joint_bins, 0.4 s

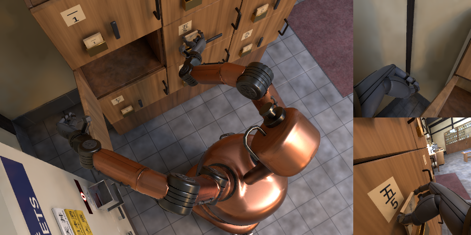R joints -41 46 -17 102 81 -66 32, 605 -77 229, 93 0 -35, 0 -100 0, 36, tips 13 6 105, 12 73 106, 5 37 53, -9 36 47. L joints 30 -5 -8 101 36 21 4, 458 487 374, 69 -37 -61, -47 -88 0, 0, tips 12 -35 104, 16 -44 106, 5 -37 58, -8 -35 51. Torso joints 24. Camera -31 324 1471, 27 -13 -95, -48 -88 -1

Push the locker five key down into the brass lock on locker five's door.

131 128 130 123 132 132 118 68 128 128 128 128 128 128 128 128 128 128 128 128 128 128 128 128 128 128 128 0 128 128 128 128 128 128 128 128 128 128 128 128 128
